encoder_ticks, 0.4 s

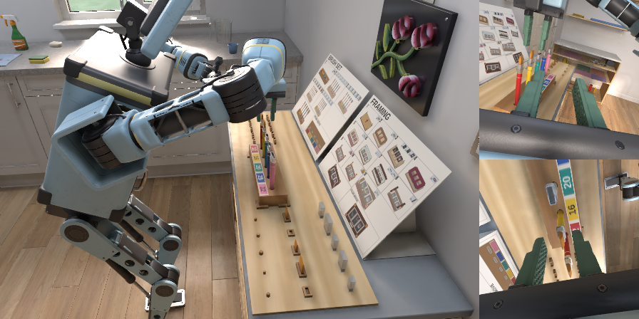R joints 138 12 -96 90 -68 88 -14, 473 -1 1060, 0 1 -100, -100 0 0, 33. L joints 75 93 -68 136 14 35 -120, 356 196 1066, 25 -97 4, -97 -25 1, 36. Torso joints 410. Base. Camera 317 -989 1559, 6 83 -55, 100 -9 -2
3621,2190,952,3069,1271,3054,1890,33,2899,3109,1271,3601,2208,2441,679,36,410,0,0,2048

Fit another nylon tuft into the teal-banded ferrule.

3636,2360,940,3168,1265,3076,1822,33,2900,3110,1271,3601,2209,2442,678,36,410,0,0,2048
